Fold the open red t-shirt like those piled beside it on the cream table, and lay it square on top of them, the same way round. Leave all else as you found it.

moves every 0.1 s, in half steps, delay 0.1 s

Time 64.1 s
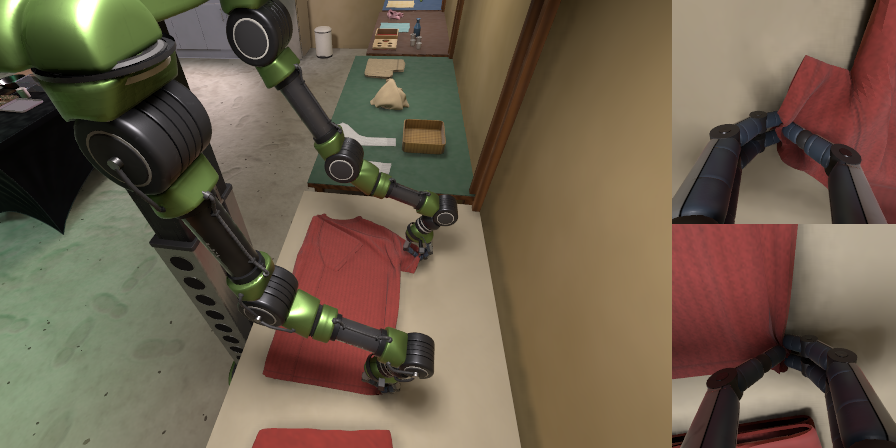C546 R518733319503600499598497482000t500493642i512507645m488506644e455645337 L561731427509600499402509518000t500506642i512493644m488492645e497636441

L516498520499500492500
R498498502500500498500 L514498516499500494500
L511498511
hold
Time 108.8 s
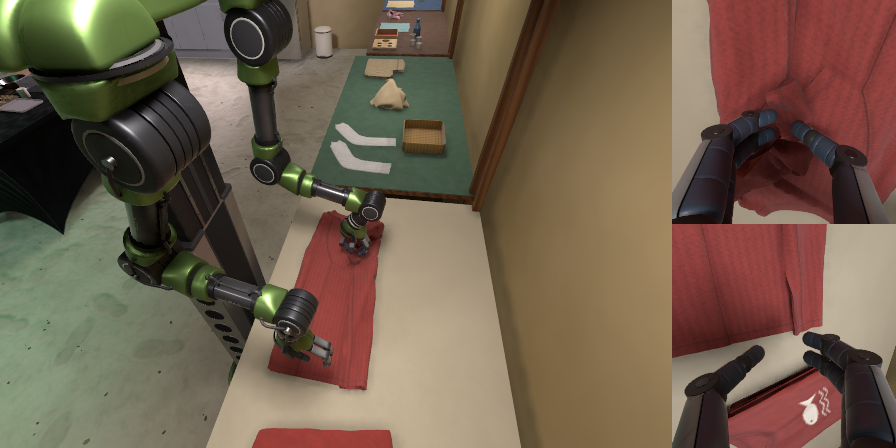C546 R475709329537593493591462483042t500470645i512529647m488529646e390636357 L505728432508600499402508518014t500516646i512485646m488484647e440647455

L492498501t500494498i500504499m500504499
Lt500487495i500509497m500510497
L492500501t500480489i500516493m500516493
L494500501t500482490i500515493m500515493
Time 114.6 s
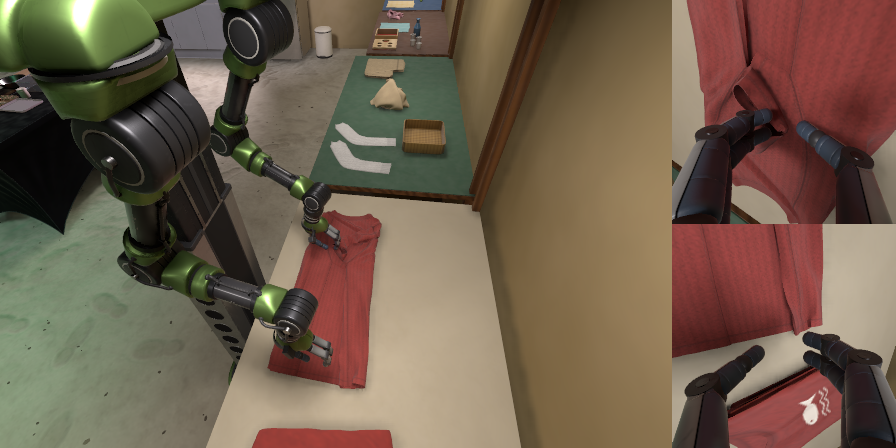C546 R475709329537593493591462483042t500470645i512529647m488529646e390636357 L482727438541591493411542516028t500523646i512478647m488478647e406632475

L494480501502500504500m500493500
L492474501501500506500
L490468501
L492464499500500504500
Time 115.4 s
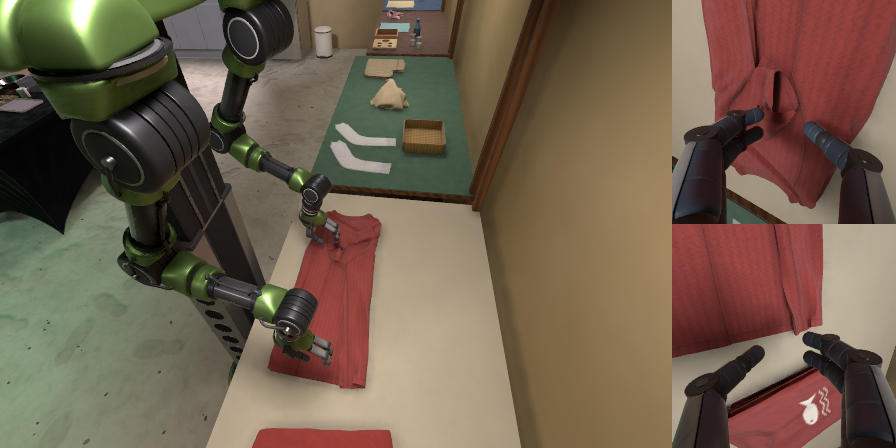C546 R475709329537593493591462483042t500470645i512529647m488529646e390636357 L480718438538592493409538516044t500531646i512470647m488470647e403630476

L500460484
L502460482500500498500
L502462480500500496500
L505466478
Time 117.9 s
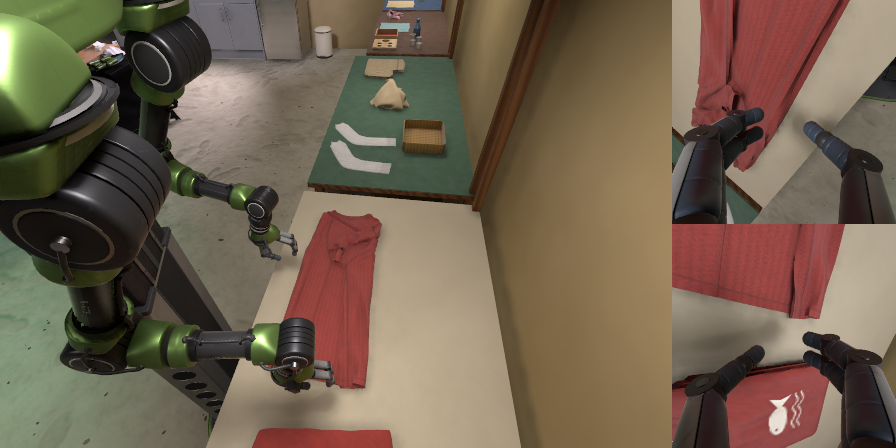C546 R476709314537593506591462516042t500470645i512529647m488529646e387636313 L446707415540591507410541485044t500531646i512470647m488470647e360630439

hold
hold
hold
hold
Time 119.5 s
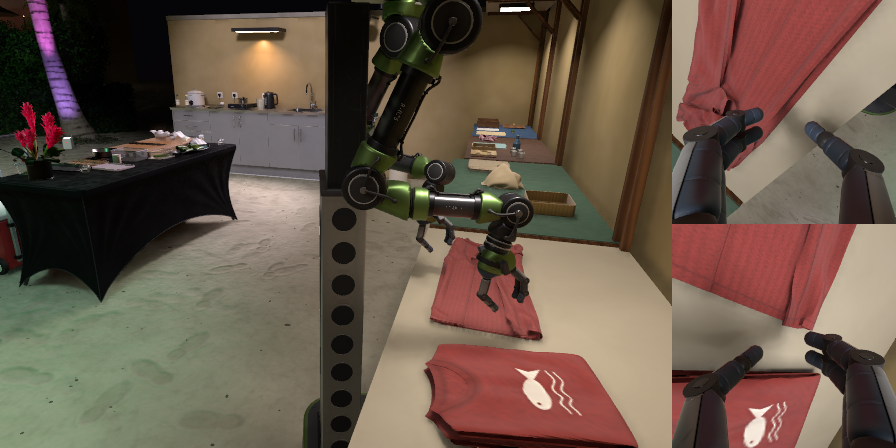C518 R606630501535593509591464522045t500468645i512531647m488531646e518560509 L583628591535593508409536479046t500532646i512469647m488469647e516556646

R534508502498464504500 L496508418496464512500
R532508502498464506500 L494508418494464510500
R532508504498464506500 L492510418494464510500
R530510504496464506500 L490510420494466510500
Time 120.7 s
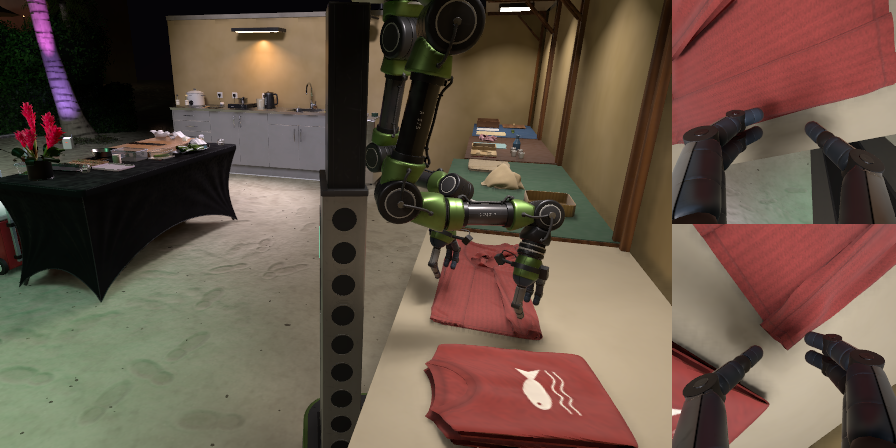C518 R620635503517597519565474571045t500468645i512531647m488531646e536566504 L579633554512598513433518428046t500532646i512469647m488469647e541566633

R524516508490464506500 L482518424488464508500
R522516508490466506500 L482520424488464506500
R518518510488466506500 L480522426490464506500
R518522510488468506500 L480524426492468504500
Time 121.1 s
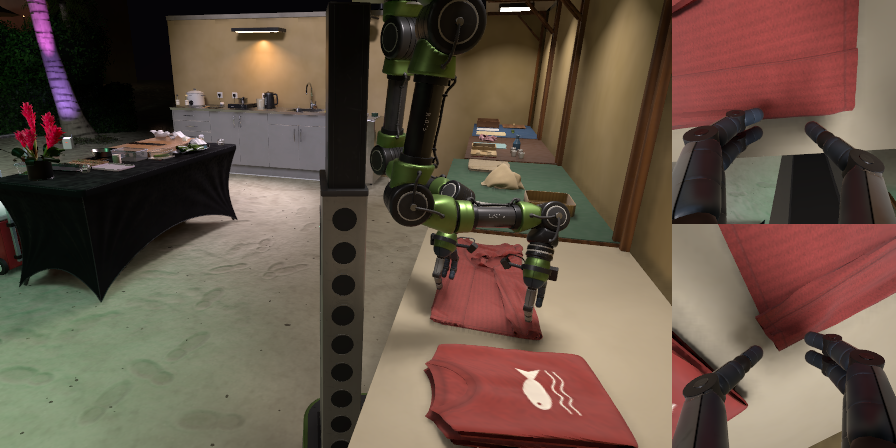C518 R624637505510598517551480584045t500468645i512531647m488531646e542567503 L577636542506599510447511416046t500532646i512469647m488469647e545567628

R514526508488472506500 L480528432492470504500
R510528508488476506500 L482530436494474502500
R506530506490480504500 L484534446494480502500
R504530506490484504500 L486534454496484500500
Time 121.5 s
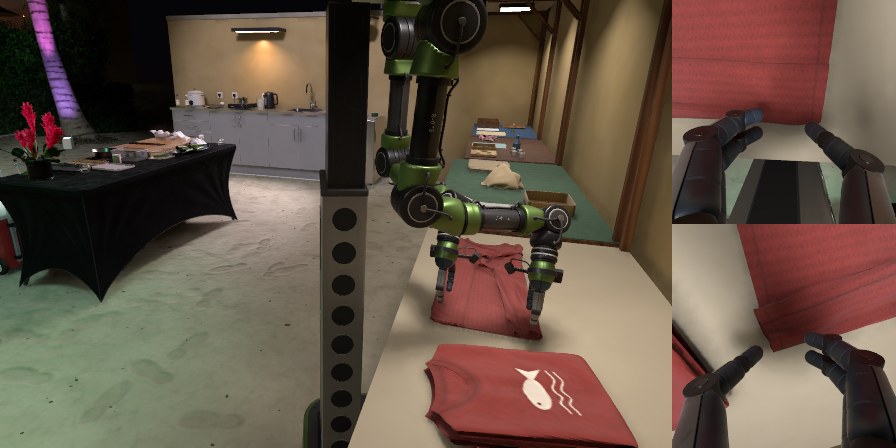C518 R627641506505599512538487592045t500468645i512531647m488531646e547568503 L574640531502600507462507408046t500532646i512469647m488469647e548568622

R502526504492488502500 L488530464496488500500
R502520504 L490524474498490500500
R500512502496494500500 L494514484
hold
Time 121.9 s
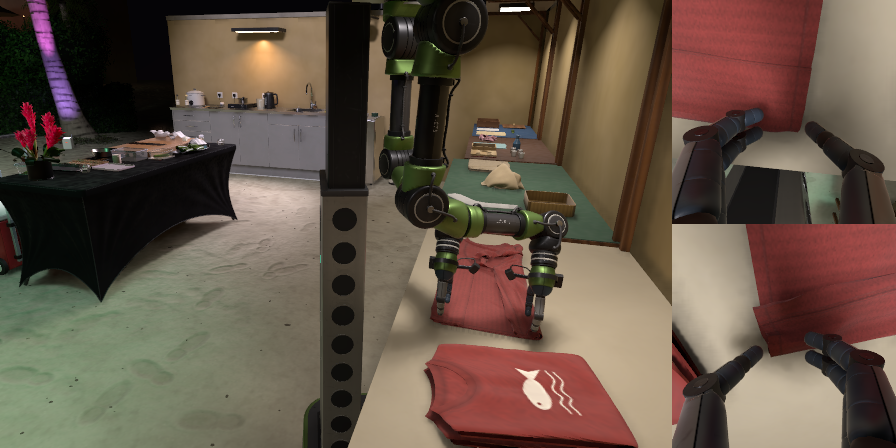C518 R627645506502600507530492595045t500468645i512531647m488531646e549568503 L572645524501600505469506405046t500532646i512469647m488469647e550568618

hold
R498500502500500500500
hold
hold
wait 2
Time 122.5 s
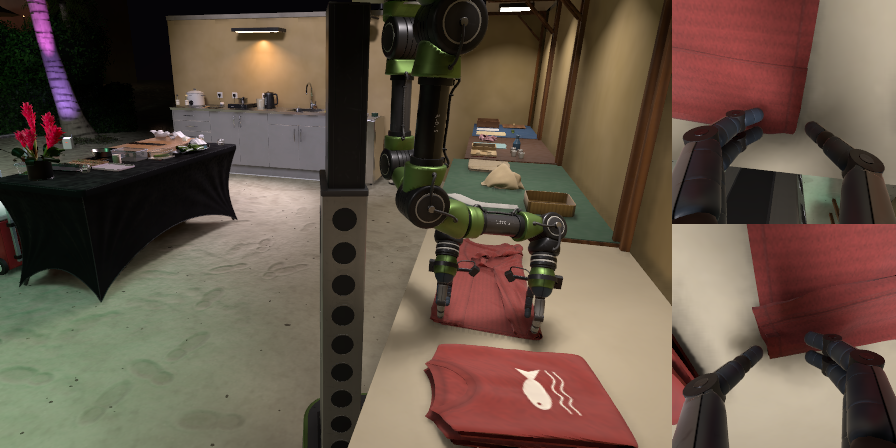C518 R627646506502600507529493595045t500468645i512531647m488531646e549568503 L572646523501600505470505405046t500532646i512469647m488469647e551568617

R498498500 L496500502
hold
R496498500
hold
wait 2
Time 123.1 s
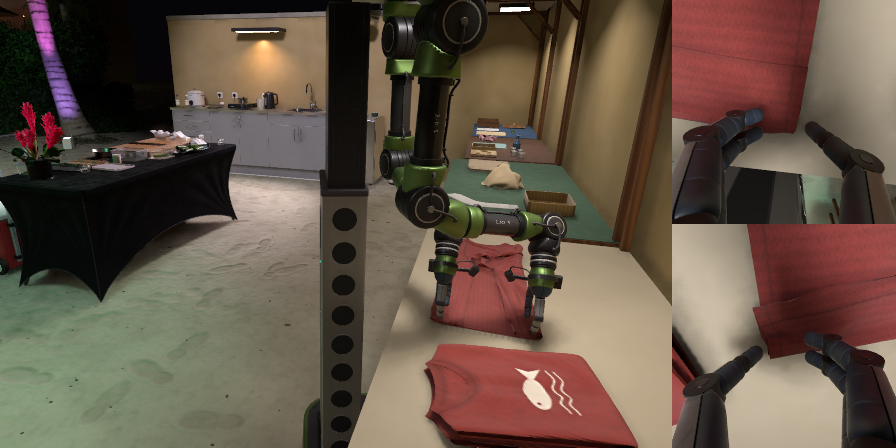C518 R627646506502600507529493595045t500468645i512531647m488531646e549568503 L572646523501600505470505405046t500532646i512469647m488469647e551568617

R498502502 L498502500
R498504502 L498504500
R498510502 L498510500
R496514500 L498514500
R496518500 L500518500
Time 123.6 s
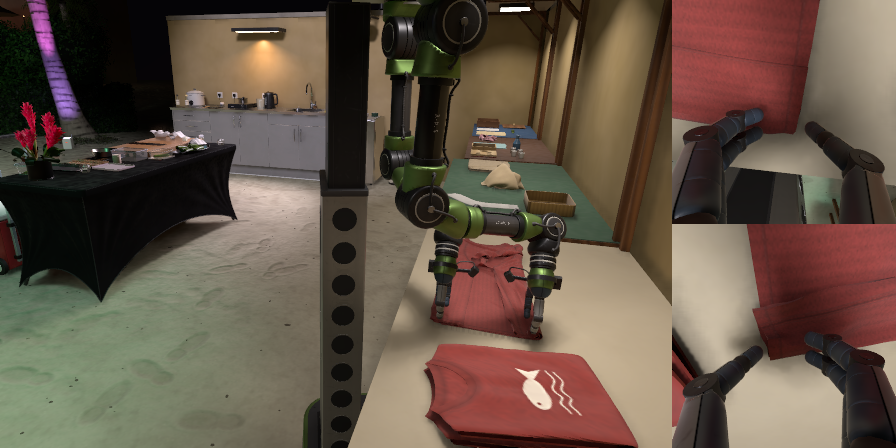C518 R627647506502600507529493595045t500468645i512531647m488531646e549568503 L572647523501600505470505405046t500532646i512469647m488469647e551568617

R496518500 L500520498502500498500
R496518500 L500520498
R496518500 L498518498
R496520500 L498518500
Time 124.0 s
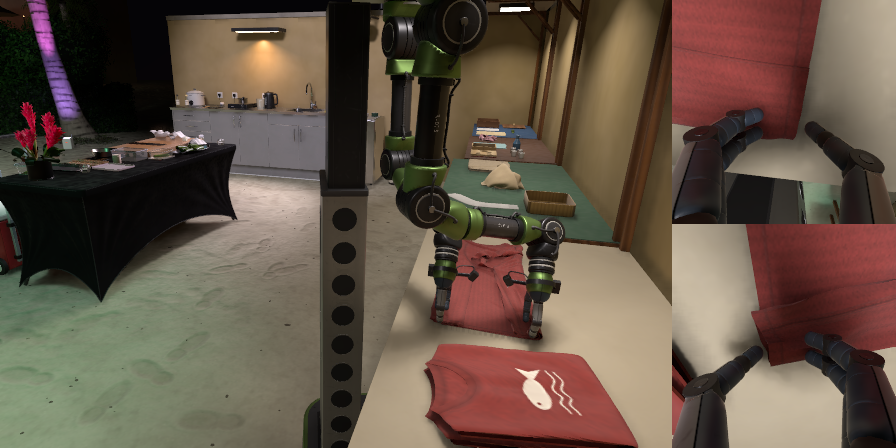C518 R627650506502600507529493595045t500468645i512531647m488531646e550568503 L572650523502600506471506405046t500532646i512469647m488469647e551568615

R496520500 L498518500
R496516502 L498516500
R496512502 L498514500
hold
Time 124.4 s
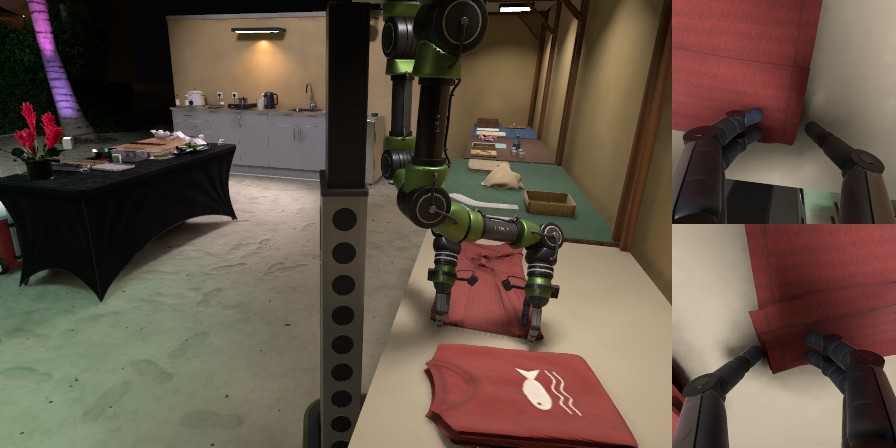C518 R626653506502600507529493595045t500468645i512531647m488531646e550568503 L572653523502600506470506405046t500532646i512469647m488469647e551568614

hold
L500504502502500500500
Ri500501500 Lt500501500
hold
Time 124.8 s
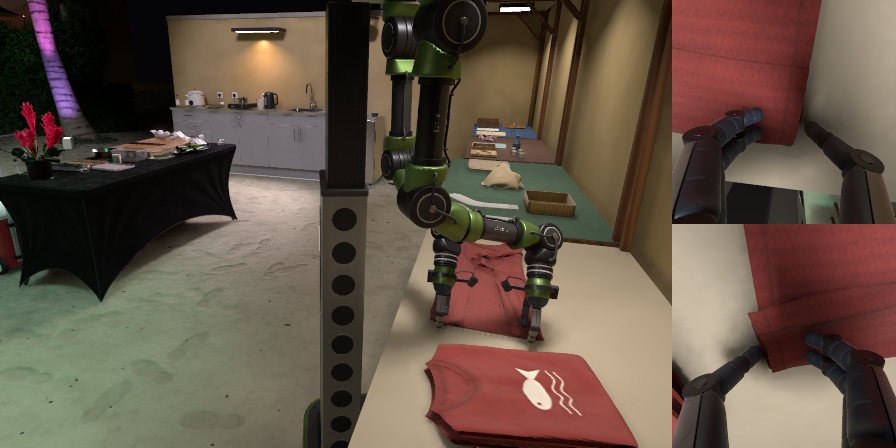C518 R626653506502600506529493595045t500468645i512530647m488530646e550568503 L572653523502600506470506405046t500531646i512469647m488469647e552568614

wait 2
R498504502t500502500i500498500m500499500 L500504504t500498500i500502500m500502500
R498504504t500508499i500494499m500494499 L500504506t500494499i500505499m500505499
R498504506t500515496i500488497m500489497 Lt500487497i500510498m500510498
R500504508t500523493i500482496m500483496 L502504508t500486496i500511497m500511497
Rt500520493i500483496m500483496 L502502508t500482494i500515496m500515496
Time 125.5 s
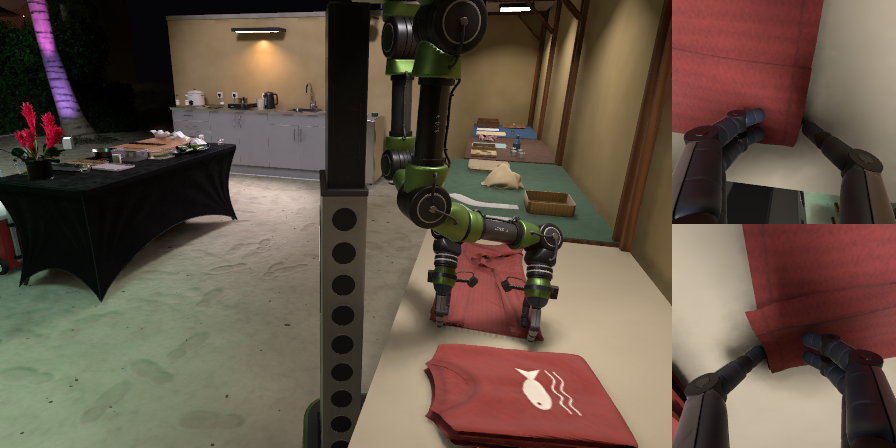C518 R626653507502600506529493595035t500474644i512527646m488526645e551568503 L572654523502600507470507405037t500527644i512472646m488472646e552568614

R500502506t500513496i500487497 L502502508t500486495i500513497m500513497
R500500506t500504501i500494500m500493500 L500500508t500491498i500509499m500509499
R500500506t500498503i500498501m500498501 Lt500498501
R500500506t500495504i500502502m500502502 L500500506t500502503i500501501m500501501
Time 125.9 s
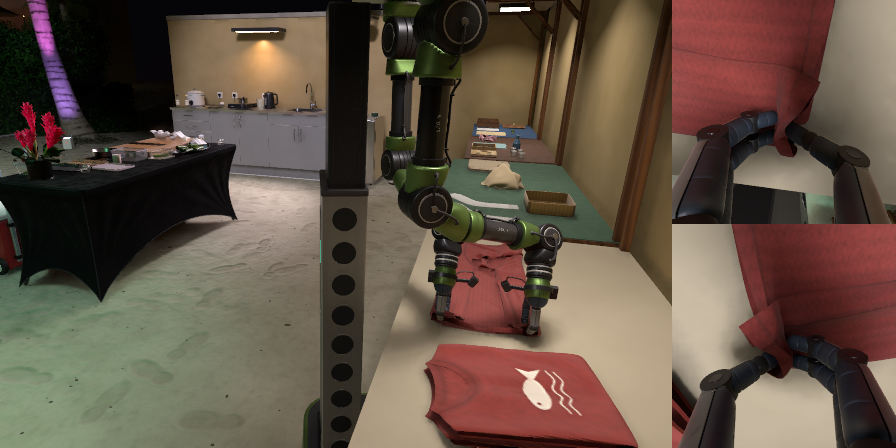C518 R626654508502600507529493595003t500492639i512512643m488512642e551568503 L573654524502600507470507405006t500509639i512486643m488487643e551568614

R500500506t500492504i500505503m500505503 L500500506t500503503i500500501m500500501
R500502508t500490504i500508503m500508503 L500500508t500504503i500499502m500498502
R500502508t500493503i500506503m500506503 L500500508t500502502m500499502
R500502508t500495503i500506503m500506503 L500502508
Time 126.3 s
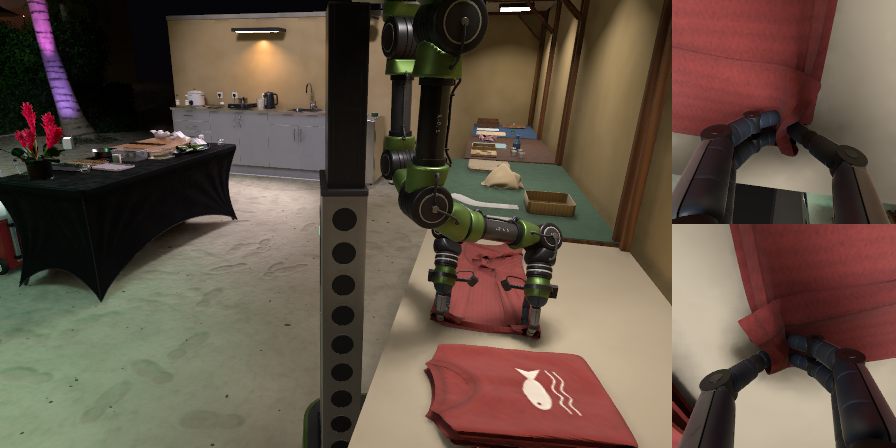C518 R627653508502600507529493595011t500485644i512513645m488513644e551568503 L573654525502600507470507405008t500512642i512487644m488487644e551568615

R500504508t500496502i500504502m500504502 L502502506t500499500i500500501m500501501
Rt500503499i500498500m500499500 L502502506t500496499i500502500m500503500
R500506508t500510496i500493498m500493498 L502502508t500494498i500504499m500504499
R500506508t500516493i500488496m500488496 L502502508t500491496i500506498m500506498
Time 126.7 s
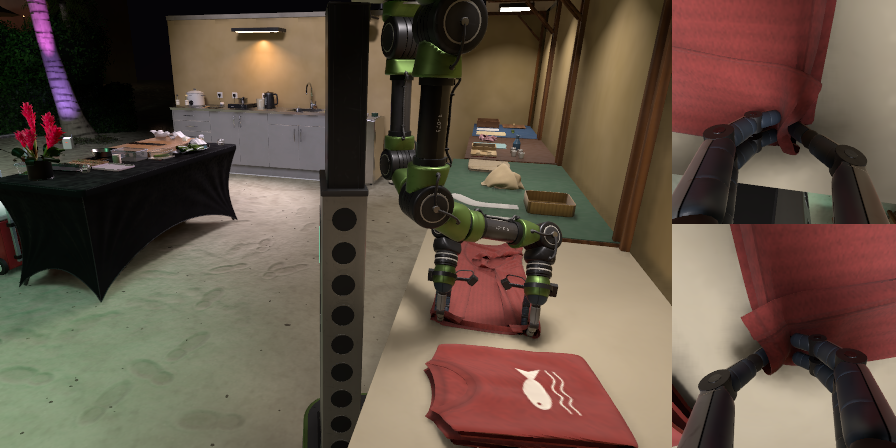C518 R627653509502600506529493595016t500483645i512515646m488516646e552568503 L573654526502600507470507405007t500512643i512488644m488489645e551568616

R500504508t500517492i500487495m500486495 L502502508t500490496i500507498m500507498
Rt500515493i500488495m500487495 L502502508t500488495i500509497m500509497
R498502504i500488496 Lt500487494i500510496m500510496
R500502506i500489496m500489496 L500502508t500486493i500511495m500512495
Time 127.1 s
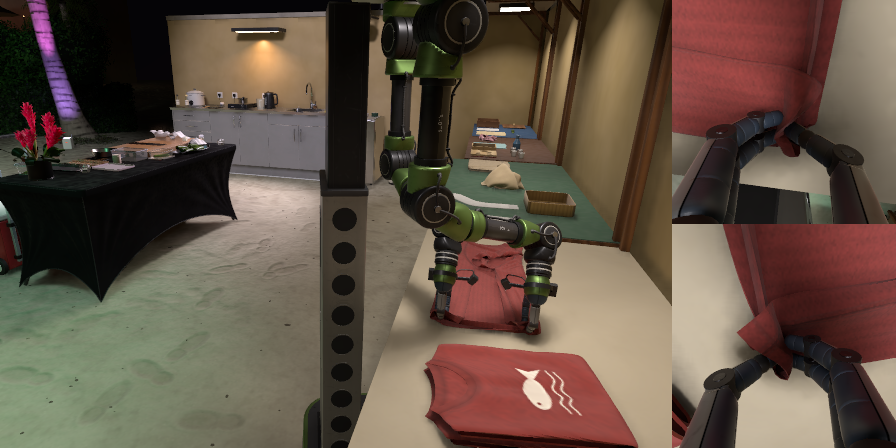C518 R627654511502600507529493595000t500492641i512509644m488509644e552568503 L573654527502600507470507405000t500508642i512491644m488491644e551568617

Rt500513494i500489496 L500502508t500486493i500512495
R500502506i500489495m500488495 L500502508
R500502506i500489495 L500502508t500486493
Rt500514493
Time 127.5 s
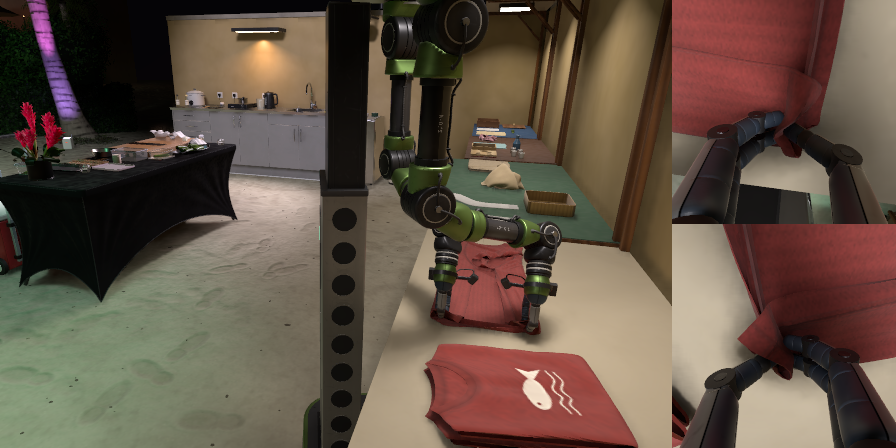C518 R628654511502600507529493595000t500492641i512508644m488508644e553568504 L574654528502600507470507405000t500507642i512492644m488492644e550568617

hold
hold
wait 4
R500496502 L498496502498500500500
R500488502502500498500 L500490502494500502500
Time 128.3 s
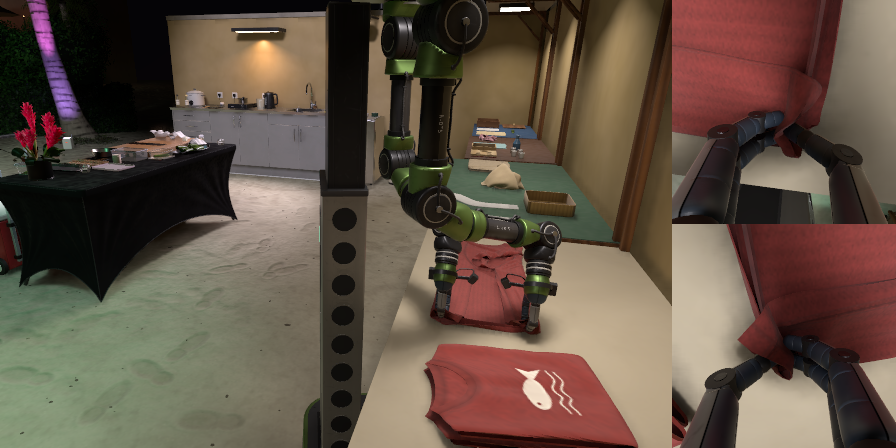C518 R628654512502600507529493595000t500493641i512508644m488508644e553568504 L574654528502600507470507405000t500507642i512492644m488492644e550568618

R500476504506500498500 L500480504492500502500
R500464504510500496500 L500470504488500504500
R500456504512500496500 L500460506488500504500t500486493m500512495
R498450502514500496500m500488495 L500454506486500504500
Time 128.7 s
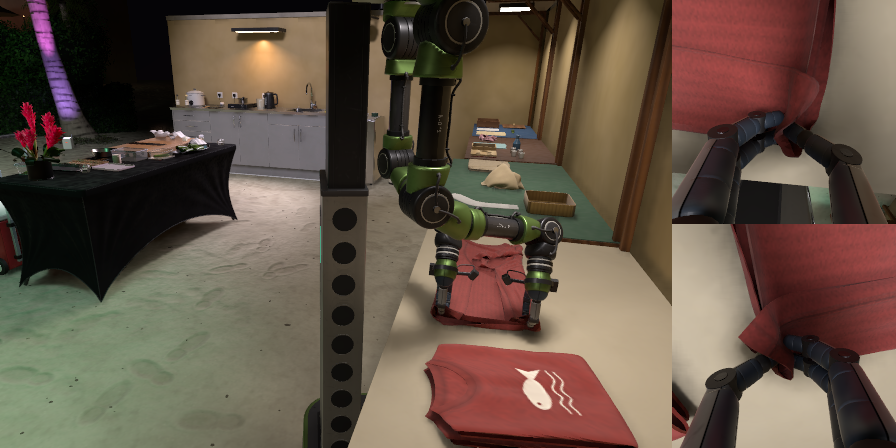C518 R628650512503599510529490595000t500493641i512508644m488509644e552568503 L574651529501600503470503405000t500507642i512492644m488492644e549568620

R500448504514500496500 L500450506488500504500
R500448504514500496500i500488495 L500450508488500504500
R500448506516500496500 L500448508490500504500
R502450506516500494500 L502448508490500502500
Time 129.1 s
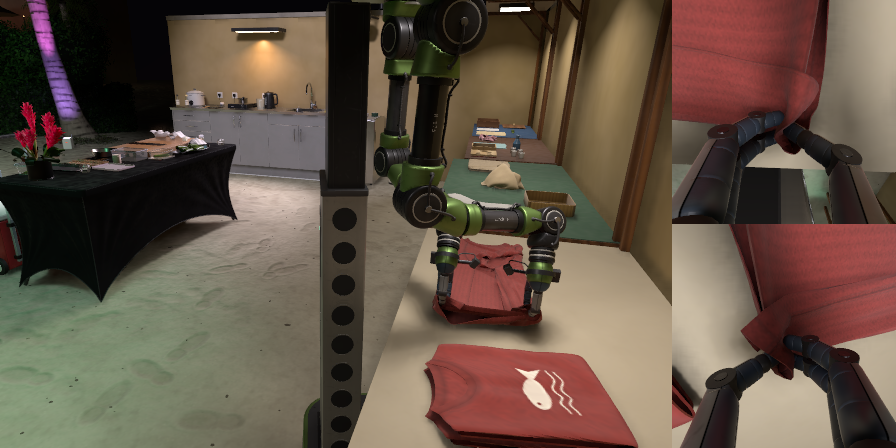C518 R628642513505598518529482594000t500493641i512507644m488508644e548568503 L574643529498600496470495405000t500507642i512492644m488492644e547568625

R502452506516500494500 L502448510492500502500
R500456506516500494500 L502452510492500502500
R500464506514500496500 L500460510
R500472506510500496500 L500468506
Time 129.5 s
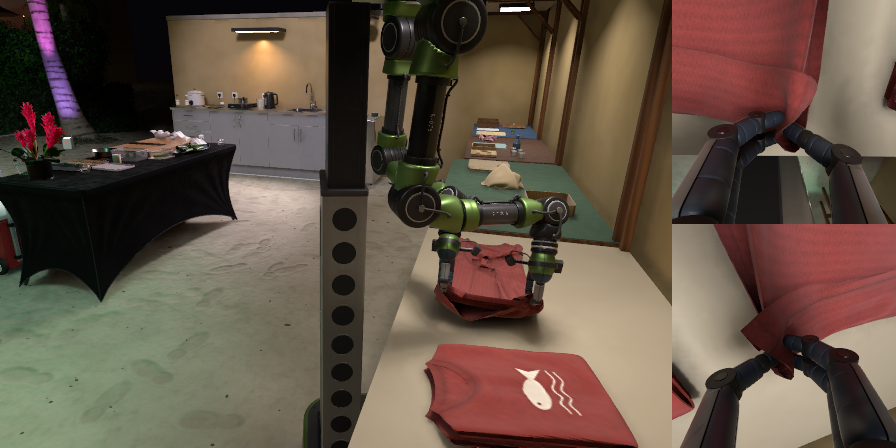C518 R629634514508596527528472592000t500493641i512507644m488508644e544567503 L574635531497600491471490405000t500507642i512492644m488492644e544567629

R500482504506500498500 L500480504498500500500
hold
hold
hold
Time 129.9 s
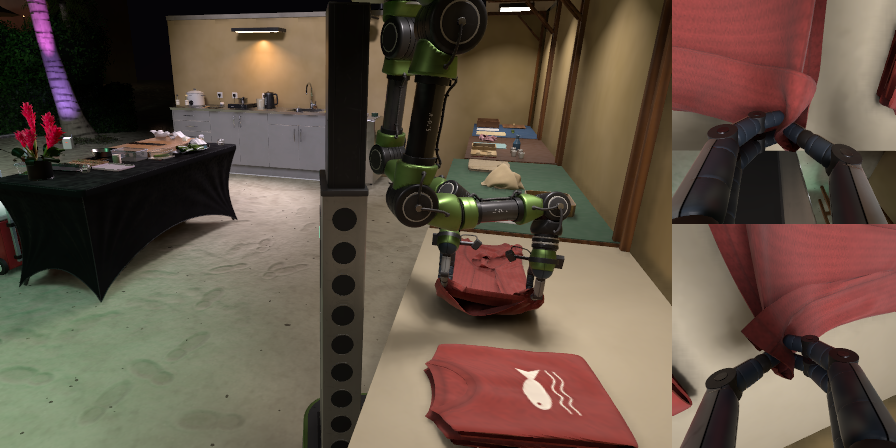C518 R629632514509595529528469591000t500493641i512507644m488508644e543567503 L575632531497599490471490405000t500507642i512492644m488492644e544567630

hold
hold
hold
hold
hold
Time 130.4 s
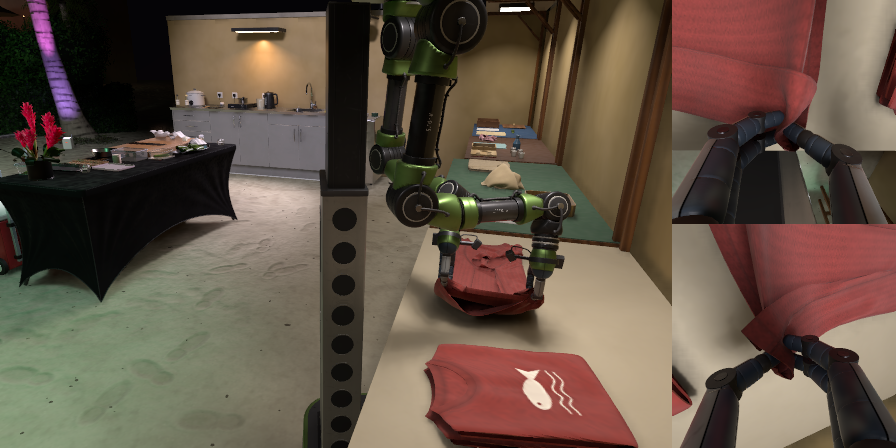C518 R629632514509595529528469591000t500493641i512507644m488508644e543567503 L575632531497599490471490405000t500507642i512492644m488492644e544567630

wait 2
R500494502502500500500 L498494502
R500486502504500498500 L498486502498500502500
R502472504508500498500 L500474504496500502500
R502462504510500496500 L502464506494500502500
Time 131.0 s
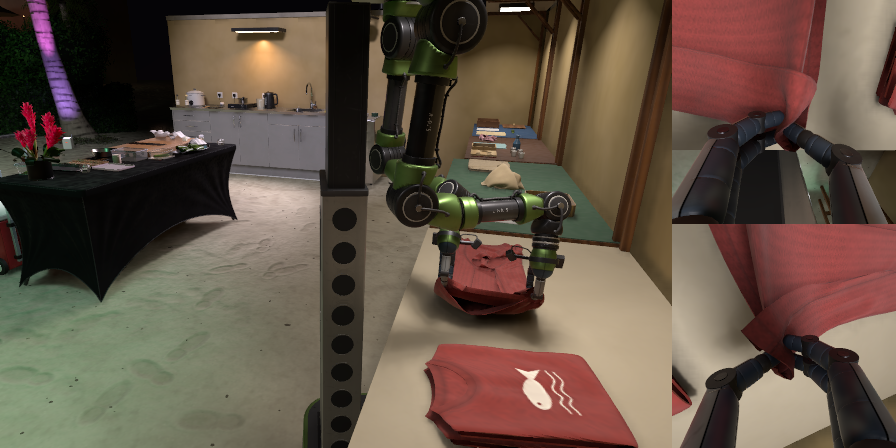C518 R629632515509595530528469591000t500493641i512507644m488508644e543567503 L575632531497599490471489405000t500507642i512492644m488492644e544567630

R502456506514500496500 L502456510492500502500
R502452508514500496500 L504452512492500502500
R504450512516500496500 L506450514492500502500
R506448512516500494500m500487495 L506450514494500502500
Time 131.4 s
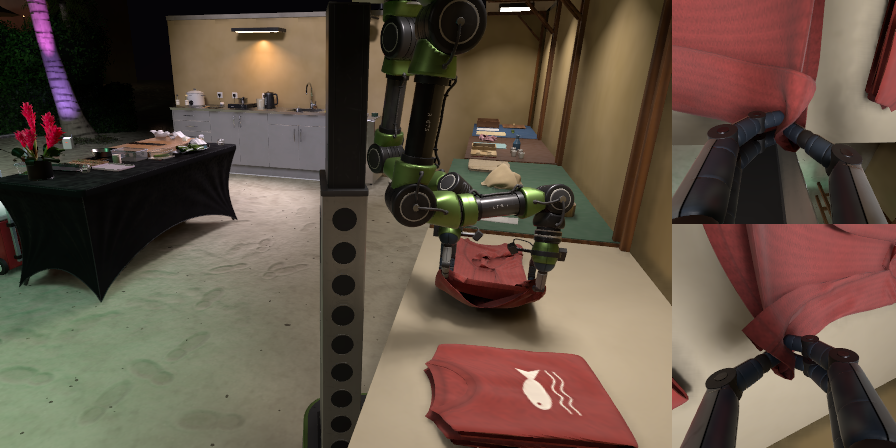C518 R630626516511593536527462588000t500493641i512507644m488508644e542567503 L575626533496599486471485405000t500507642i512492644m488492644e542566632

R508450516518500494500 L506450516494500502500
R508452516518500494500 L508450518494500502500
R508454518516500494500t500514493m500487494 L508454520494500502500
R508458518516500494500 L508458520
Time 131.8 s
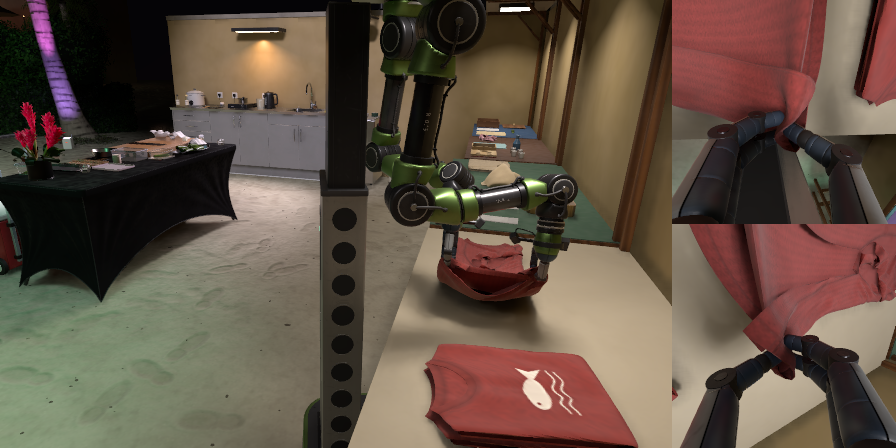C518 R631618518513589544526454585000t500493641i512507644m488508645e542567504 L576618535495598483471482406000t500507642i512492644m488492644e539565634

R506466516514500496500 L508464518496500500500
R506474512 L506472514
R504484508506500498500
L500492506
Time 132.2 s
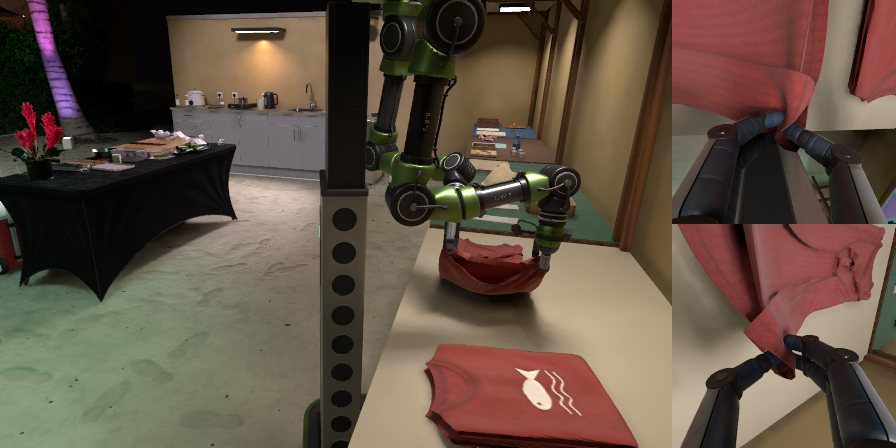C518 R632612521516585551525447581000t500494641i512507644m488508645e542567504 L578612538494598480471479407000t500507642i512492644m488492644e537565636

hold
hold
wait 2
B500501500
B502507500
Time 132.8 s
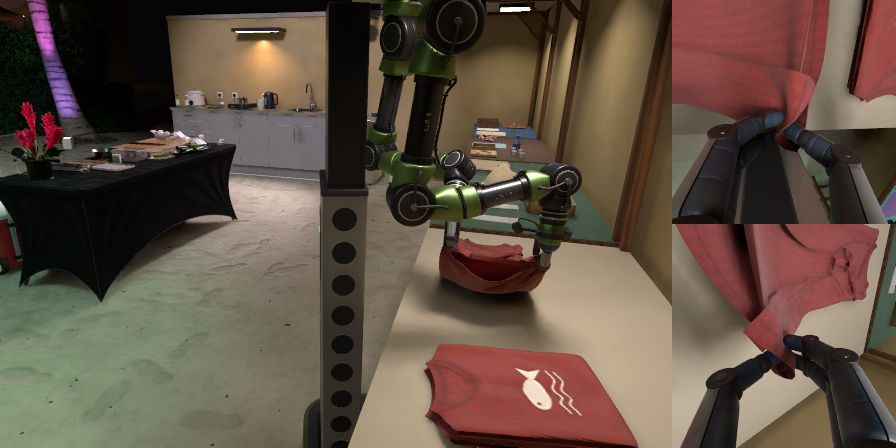C518 R633611521516584552525446580000t500494641i512507644m488508645e543567504 L578611538494598480471479407000t500507642i512492644m488492644e536565636

B506516500
B511528499
B515538499
B518547499
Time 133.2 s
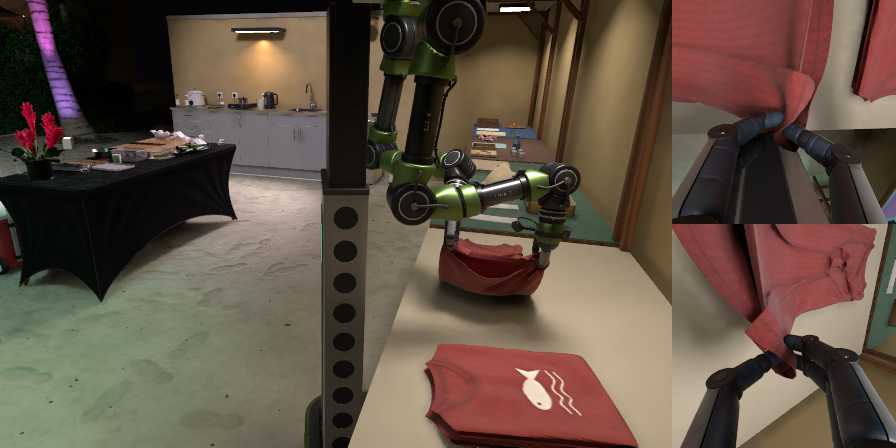C518 R634611526516584552525445580000t500494641i512507644m488508645e544567510 L579611543494598481471480406000t500507642i512492644m488492644e538565642

B521554500
B523559499
B525563499
B525565499
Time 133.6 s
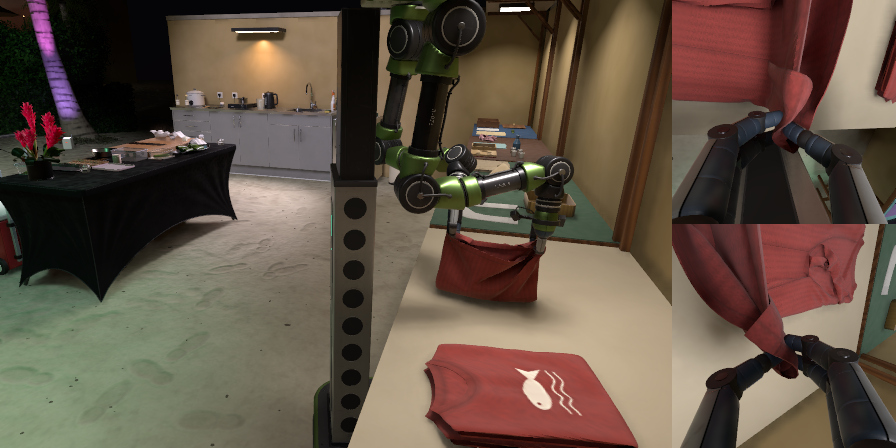C518 R641611549516584552525446580000t500494641i512508644m488508645e551567532 L587611566494598480471479407000t500507642i512492644m488492644e545565664

B525565499
R498498502 B524564499
B524560499
B521555500
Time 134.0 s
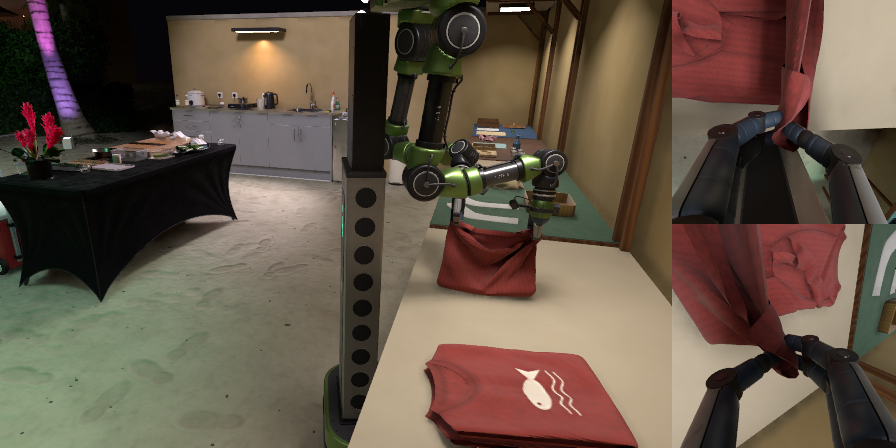C518 R650611575516584552525446580000t500494641i512508644m488508645e560567559 L596611593494598480471479407000t500507642i512492644m488492644e555565691

B519548500
B515540499
B512530499
R496500494502500500500 B507519500
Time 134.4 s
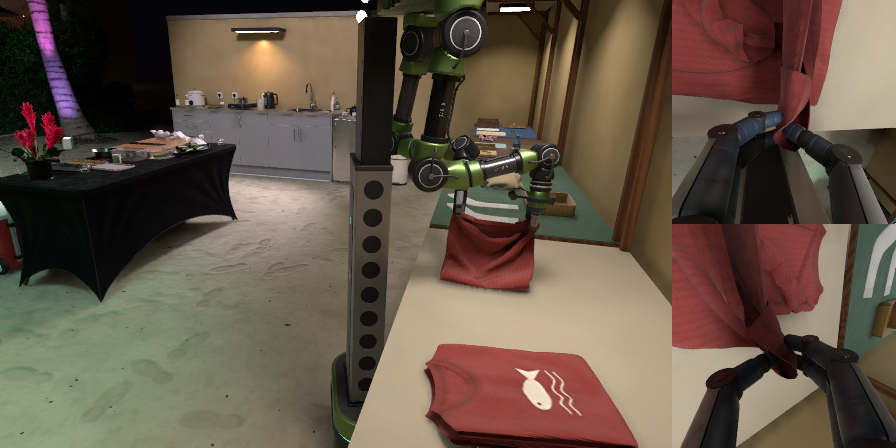C518 R657611597516584551525446580000t500494641i512508644m488508645e567567580 L603611615494598480471479407000t500507642i512492644m488492644e562565712

B503508500
hold
hold
hold
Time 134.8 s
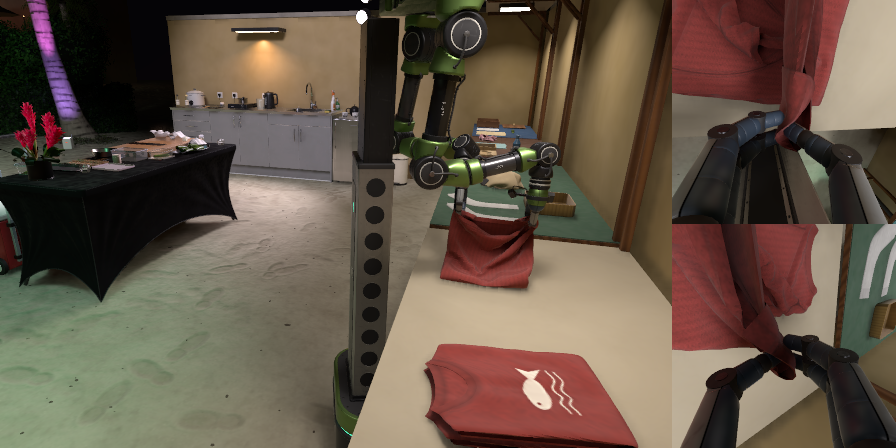C518 R659611602516584552526446580000t500494641i512508644m488508645e569567585 L605611619494598480470479407000t500507642i512492644m488492644e564565717

hold
R502498504
hold
hold
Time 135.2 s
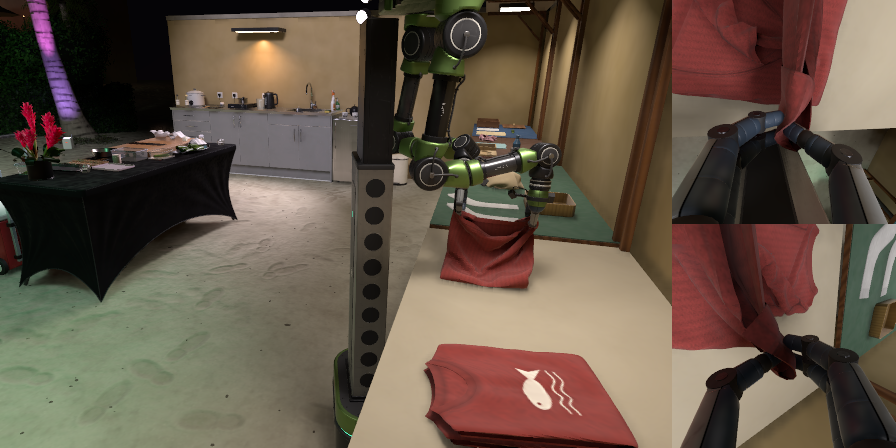C518 R659611601516584552526445580000t500494641i512508644m488508645e569567585 L604611618494598480470479407000t500507642i512492644m488492644e564565716

hold
hold
hold
hold
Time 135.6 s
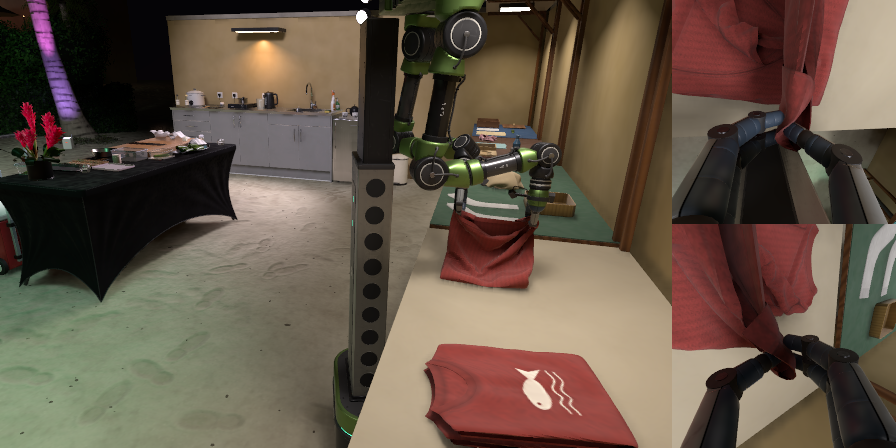C518 R659611601516584552526446580000t500494641i512508644m488508645e569567585 L605611619494598480470479407000t500507642i512492644m488492644e564565717

hold
hold
hold
hold
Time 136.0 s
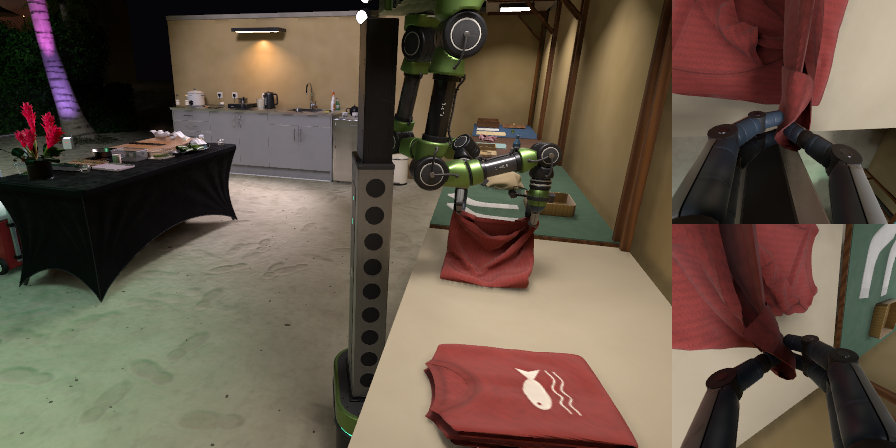C518 R659611601516584552526446580000t500494641i512508644m488508645e569567585 L605611619494598480470479407000t500507642i512492644m488492644e564565717

hold
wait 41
R500502504498500500500 L500502504
R502506510 L502506510
R504510518494500502500 L504512518
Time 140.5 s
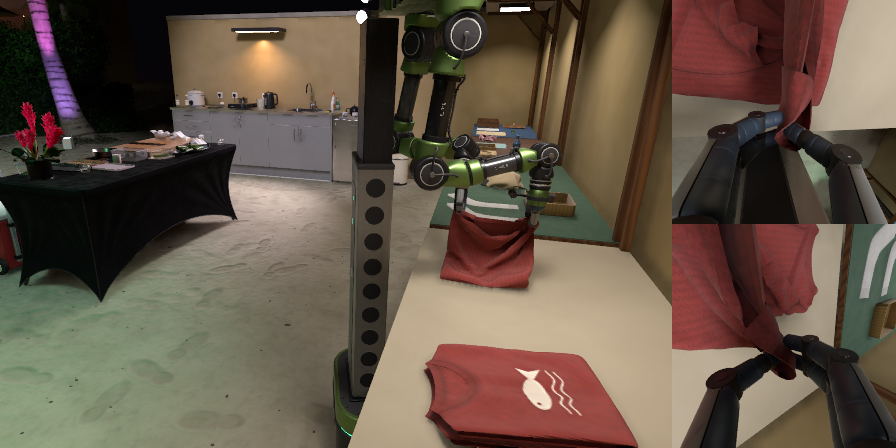C518 R659611601516584552526446580000t500494641i512508644m488508645e569567585 L605611619494598480470479407000t500507642i512492644m488492644e564565717

R506516524492500502500 L504518524498500500500
R506520530490500504500 L508524530
R508526536488498504500 L510528536
R510530540486498504500 L510534542498498502500
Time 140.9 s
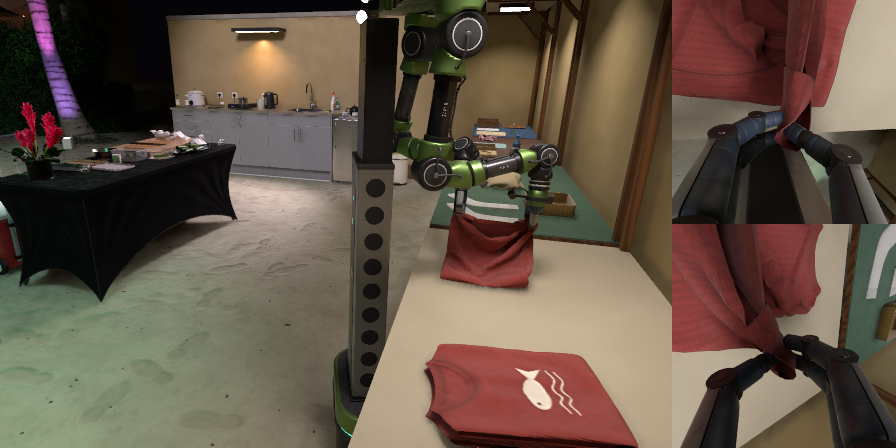C518 R660614605515586548526450582000t500494641i512508644m488508645e571567584 L606614622494598479470478407000t500507642i512492644m488492644e561564718

R512534544484498504500 L510536546496498502500
R512534546484500504500 L512538546
R512534546482500504500 L512540546496500500500
R512536546482500506500 L512540546496500500500
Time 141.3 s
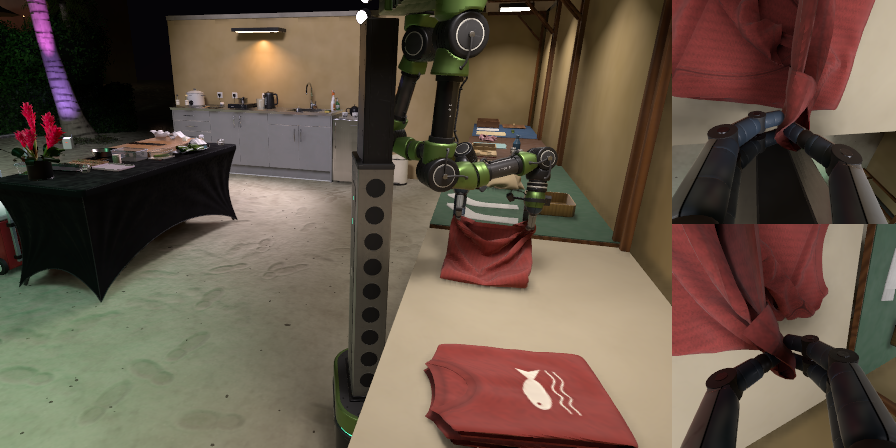C518 R662619611513590541527457586000t500493641i512507644m488508645e575568583 L608620629493597478471477407000t500507642i512492644m488492644e556563718

R512536546482500506500 L512540546494500502500
R512536546482500506500 L512540546
R512536544482500506500 L512540546494500502500
R510536544482500506500 L512542546494500502500
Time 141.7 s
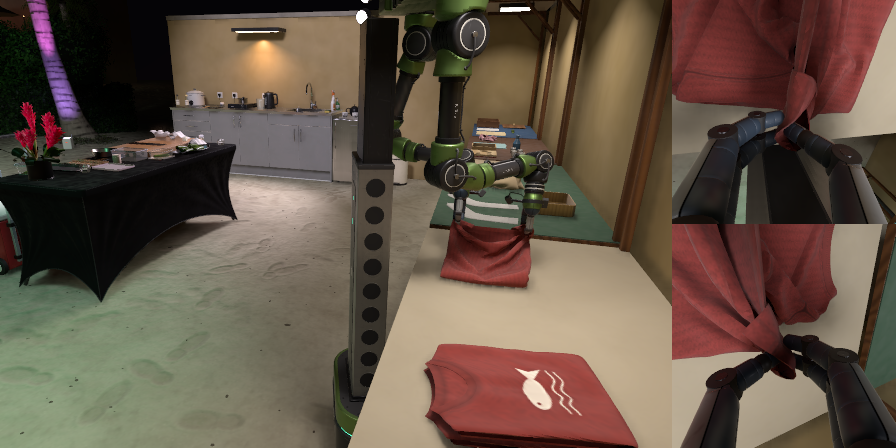C518 R664625618510594532528467590000t500493641i512507644m488508645e582568585 L610626636492597475472474408000t500507642i512492644m488492644e551562716

R510536542482500504500 L512542544494500502500
R510536544482500506500 L512542544492500502500
R510536542482500506500 L512542544492500502500
R510536542482500506500 L512542544492500502500
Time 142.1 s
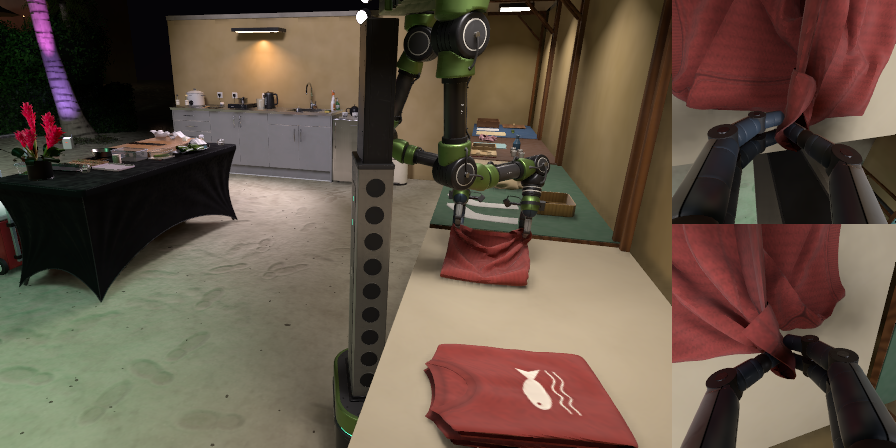C518 R665631625507597522529477593000t500493641i512507644m488508645e589568588 L612632643491595471472470409000t500507642i512492644m488492644e547561711

R510538542482500506500 L512542544494500502500
R510538542482500506500 L512542542494500502500
R510538542482500506500 L512542542
R510536542484500504500 L512540542496500502500
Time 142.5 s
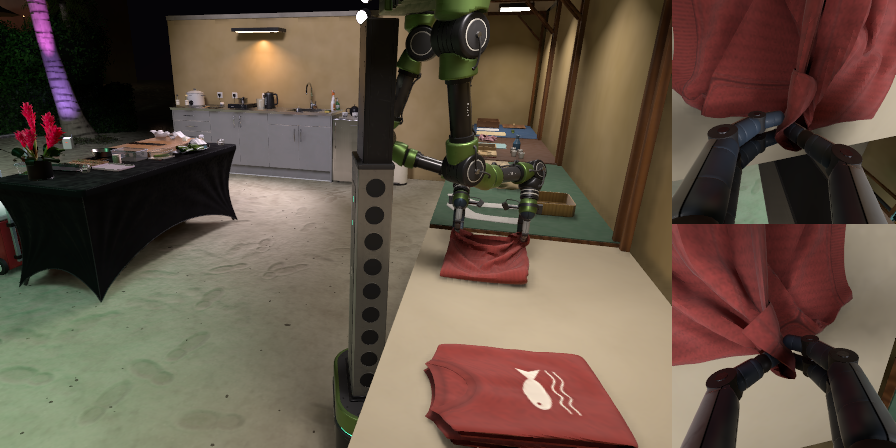C518 R667637631504599512529487595000t500493641i512507644m488508645e597567594 L614639650490594467472466410000t500507642i512492644m488492644e546562704

R510534540484500504500 L510538540
R508532534486500504500 L508534536496500500500
R508528530488500504500 L506528530
R504522522 L506522524498500500500
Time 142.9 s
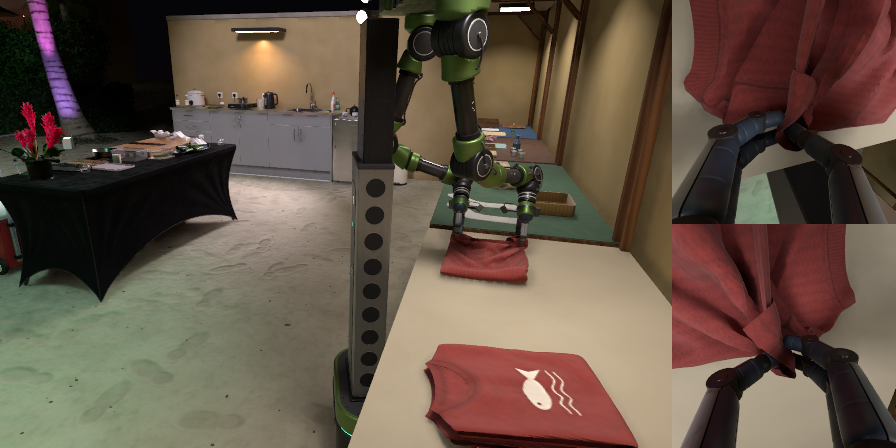C518 R669643637501600504530496595000t500493641i512507644m488508645e605564601 L616645656489593465473464411000t500507642i512492644m488492644e548563699

R504514518494500502500 L504516518
R500508510 L502510510
hold
hold
